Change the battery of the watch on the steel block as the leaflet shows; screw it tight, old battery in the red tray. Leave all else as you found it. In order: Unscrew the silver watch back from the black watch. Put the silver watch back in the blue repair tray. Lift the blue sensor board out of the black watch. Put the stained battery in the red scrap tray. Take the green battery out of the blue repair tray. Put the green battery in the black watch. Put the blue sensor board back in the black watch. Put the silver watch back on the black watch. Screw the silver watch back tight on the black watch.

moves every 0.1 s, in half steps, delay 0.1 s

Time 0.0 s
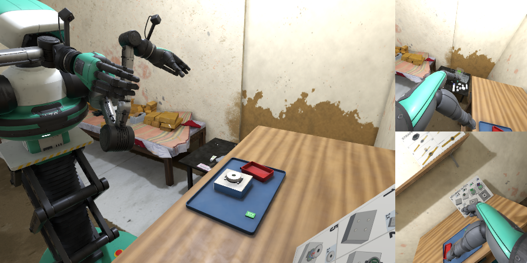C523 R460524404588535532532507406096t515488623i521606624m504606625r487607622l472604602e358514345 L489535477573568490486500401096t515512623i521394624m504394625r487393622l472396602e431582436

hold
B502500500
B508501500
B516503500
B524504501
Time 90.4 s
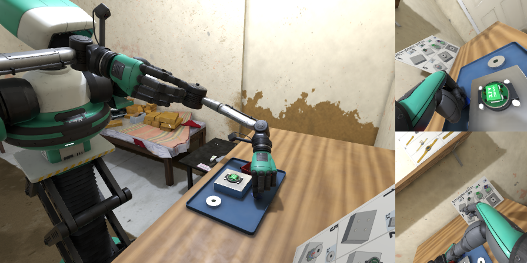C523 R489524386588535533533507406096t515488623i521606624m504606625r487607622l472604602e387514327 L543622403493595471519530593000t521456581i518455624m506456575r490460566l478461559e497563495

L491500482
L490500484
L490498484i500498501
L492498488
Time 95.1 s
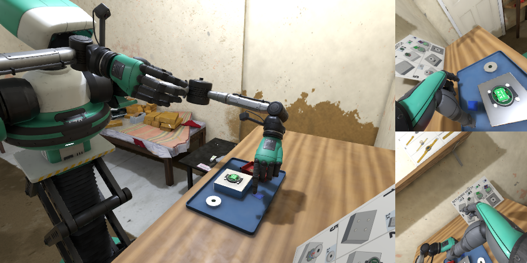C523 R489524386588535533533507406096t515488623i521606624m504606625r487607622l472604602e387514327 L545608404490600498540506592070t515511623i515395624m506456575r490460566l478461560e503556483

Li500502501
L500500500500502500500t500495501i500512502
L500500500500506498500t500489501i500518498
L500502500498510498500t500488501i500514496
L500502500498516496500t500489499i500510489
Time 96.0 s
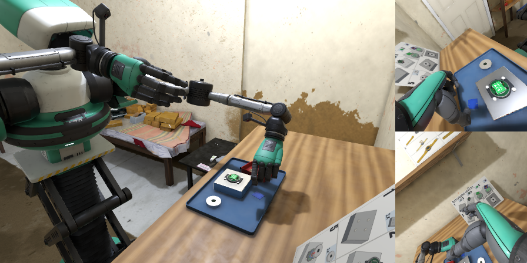C523 R489524386588535533533507406096t515488623i521606624m504606625r487607622l472604602e387514327 L546609405494600499555504584031t516486611i516425608m506456575r490460566l478461560e503556478

L502502500500520496500t500496496i500503500
L502504502500518496500t500497499
L502504502500518494500
L502504502500518494500t500497499i500503499m500500498r500500498l501500498
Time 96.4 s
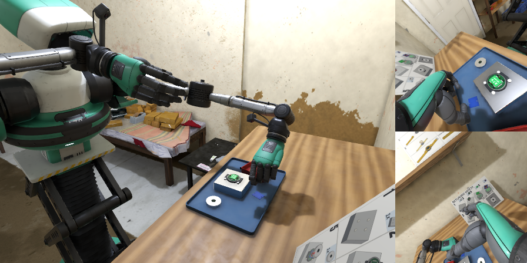C523 R489524386588535533533507406096t515488623i521606624m504606625r487607622l472604602e387514327 L546610405497600499565503576024t516481607i517428608m506456575r490460566l478461560e503556474

L502502502500520494500t500499500i500500499m500500499r501500500l501500500
L502504504500520496500t500498499i500502499m500500499r500500499l501500500
L502504502500518496500t501499500i500498501m500500501r500500501l500500501
L502506502500516496500
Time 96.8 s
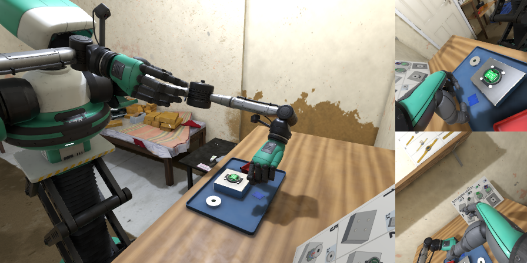C523 R489524386588535533533507406096t515488623i521606624m504606625r487607622l472604602e387514327 L547611405500600499575501566021t516479606i517429607m506456573r490460566l479461559e504556470

L500510500500510496500
L500516500500506498500
L500520500
L500520500
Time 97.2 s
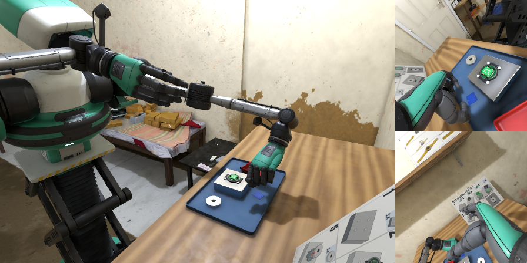C523 R489524386588535533533507406096t515488623i521606624m504606625r487607622l472604602e387514327 L547613406501600499579500562021t517478606i517428608m506456574r490460566l479461559e503556468

L500520500
L500520500
L498522500
L498522500
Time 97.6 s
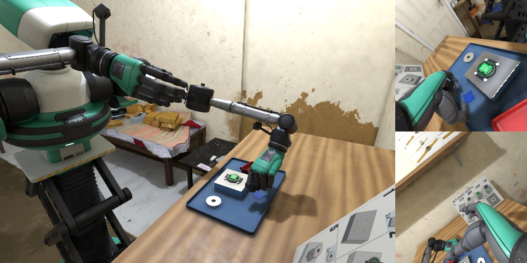C523 R489524386588535533533507406096t515488623i521606624m504606625r487607622l472604602e387514327 L547618405501600499579500562021t517478606i517428608m506456574r490460566l479461559e503558467

L500520502
L500518500
L500514500
L500508500
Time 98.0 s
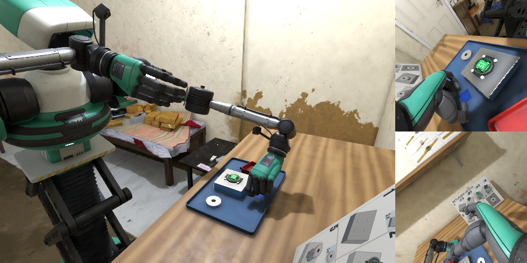C523 R489524386588535533533507406096t515488623i521606624m504606625r487607622l472604602e387514327 L547622406501600499579500562021t517478606i517428608m506456574r490460566l479461559e502559466

L500504500
hold
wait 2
L500500500
L500504500
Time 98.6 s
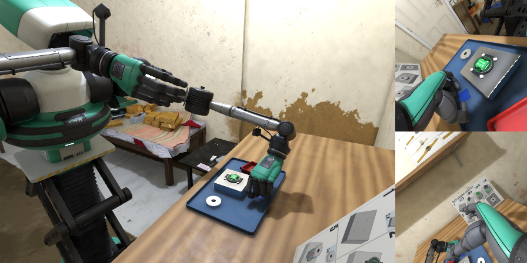C523 R489524386588535533533507406096t515488623i521606624m504606625r487607622l472604602e387514327 L547623406501600499579500562021t517478606i517428608m506456574r490460566l479461559e502560465

L500508500502500500500
L500510500
L500508500
L498506500
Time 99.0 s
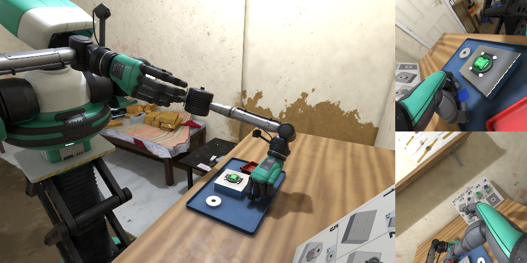C523 R489524386588535533533507406096t515488623i521606624m504606625r487607622l472604602e387514327 L547625406501600500579499562021t517478606i517428608m506456574r490460566l479461559e502560464

L498504500
L500504500
L500504500
L500500500
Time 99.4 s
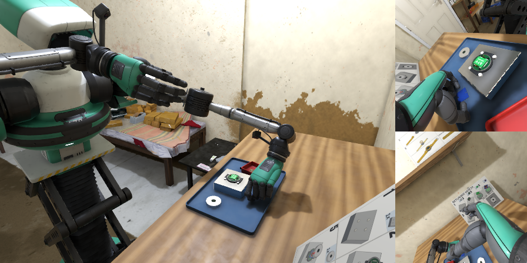C523 R488524386588535533533507406096t515488623i521606624m504606625r487607622l472604602e387514327 L547625405501600500579499562021t517478606i517428607m506456574r490460566l479461559e502561463

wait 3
Li499500500
hold
Lt500498500i500502500
L500500502t500495500i500505500
hold
Li500505500
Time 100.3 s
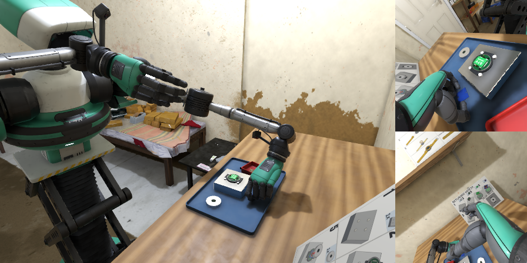C523 R489524386588535533533507406096t515488623i521606624m504606625r487607622l472604602e387514327 L547625406501600500579499562017t517475606i517431608m506456574r490460566l479461559e502561464

Lt500498500i500505500
Li500505500
Lt501498500i501505500
Lt500500499i500501499
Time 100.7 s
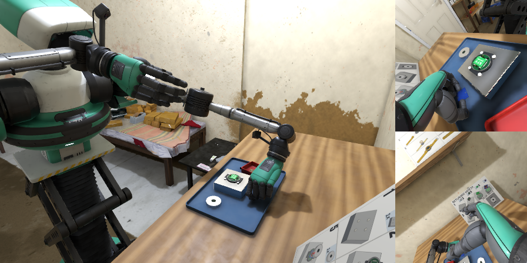C523 R489524386588535533533507406096t515488623i521606624m504606625r487607622l472604602e387514327 L547625406501600500579499562012t517473607i517435608m506456574r490460566l479461559e502561464

Lt500498499i500502499m500500497r500500497l500499498
Ll501500497
L500502500t500497499i501504499m500500497r500500497l501500497
Lm500500497r500500497l501500498
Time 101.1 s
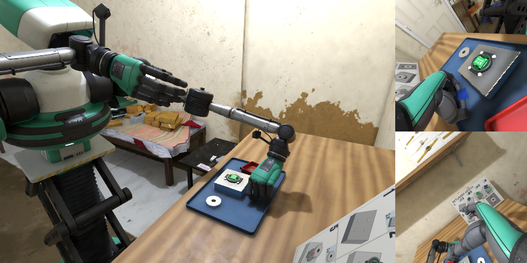C523 R489524386588535533533507406096t515488623i521606624m504606625r487607622l472604602e387514327 L547625406501600500579499562012t517473606i518436608m506456572r490460564l479461558e502561464

Lm500500497r500500497l500499498
Lm500500497
hold
Lm500500498r500499498l500499499
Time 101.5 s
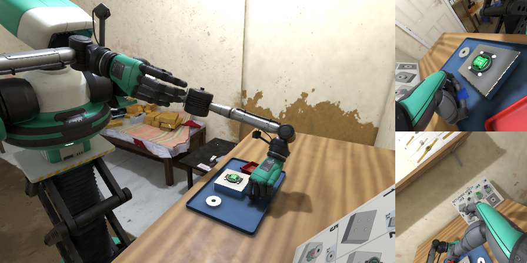C523 R489524386588535533533507406096t515488623i521606624m504606625r487607622l472604602e387514327 L547625406501600500579499562011t518472606i518435608m506456567r490460560l479460554e502561464

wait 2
L498500500
L498498500
L500492500
L500488500t499499499m500500501r500499500
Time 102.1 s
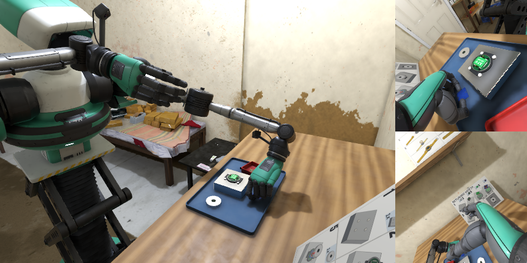C523 R489524386588535533533507406096t515488623i521606624m504606625r487607622l472604602e387514327 L547625406501600500579499562011t518472607i518435608m506456566r490459559l478459554e502561464

L500484500i500504498
L500486500r500500501
L500488500t500499499
L500492500l500501501
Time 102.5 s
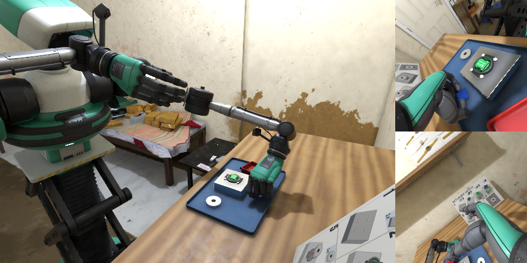C523 R489524386588535533533507406096t515488623i521606624m504606625r487607622l472604602e387514327 L547623406501600500579499562011t517472607i517436608m506456567r490459560l478459554e502560465

Lm500500501
hold
hold
L500498500
L500496500
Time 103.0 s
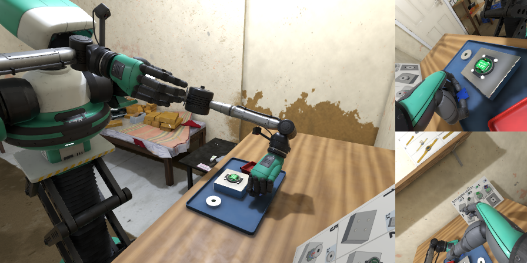C523 R489524386588535533533507406096t515488623i521606624m504606625r487607622l472604602e387514327 L547622406501600500579499562011t518472607i518436608m506456568r490459560l478460555e502560465

L500494500
L498490500
L494486500500504500500
L488482500500512500500
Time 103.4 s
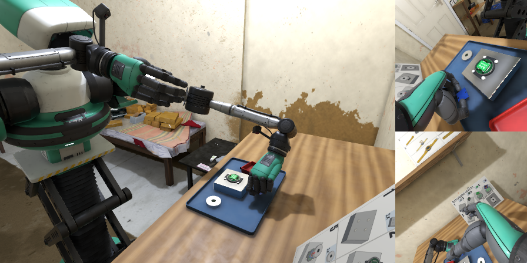C523 R489524386588535533533507406096t515488623i521606624m504606625r487607622l472604602e387514327 L547620406501600500579499561011t518472607i518436608m506456568r490459560l478460555e503559466

L476476497498524500500
L464474497500534500500
L454480497500542500500
L450488497500548500500
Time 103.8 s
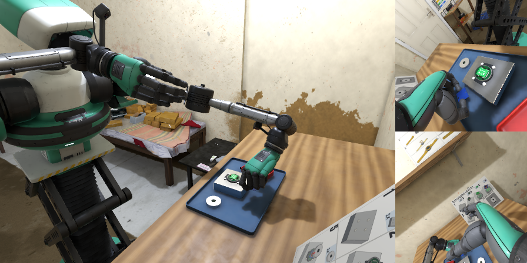C523 R489524386588535533533507406096t515488623i521606624m504606625r487607622l472604602e387514327 L540616405502600499590499543011t518472607i518436608m506456568r490459560l478460555e503558467

L454498497500544502500
L462506497500536502500
L474510497500524502500
L486510498500512500500
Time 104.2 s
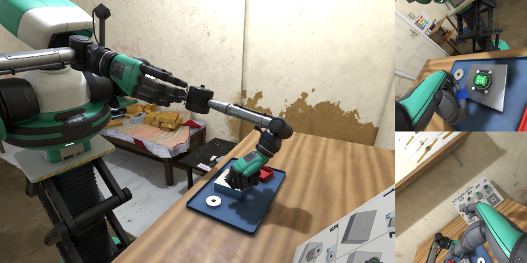C523 R489524386588535533533507406096t515488623i521606624m504606625r487607622l472604602e387514327 L533616404500600498598500518011t518472607i518436608m506456568r490459560l478460555e503559466

L494508500500504500500
L498506500i500503499
Lt499500500i500501500
Lt500501500i500499500
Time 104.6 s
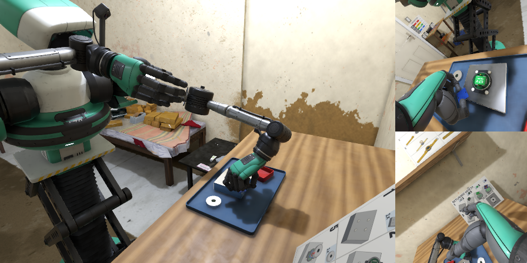C523 R489524386588535533533507406096t515488623i521606624m504606625r487607622l472604602e387514327 L532618404500600498599500516011t518472607i517436608m506456568r490459560l478460555e502560466

Lt500502500
Lt500503500i500497500
Lt499505500i499494500m500500502r500500502l500500501
Li499493500m500500504l500500502
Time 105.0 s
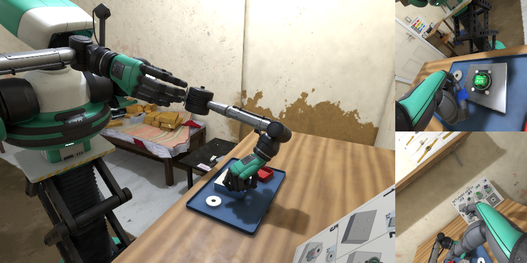C523 R489524386588535533533507406096t515488623i521606624m504606625r487607622l472604602e387514327 L532618404500600498599500516017t517476607i517432608m506456569r490459561l478460555e502560466

Lm500500504r500500503
Lm500500503l500500502
Lm500500502r500500502
Lm500500502r500500502l500500502
L500502500500500502500l501500501
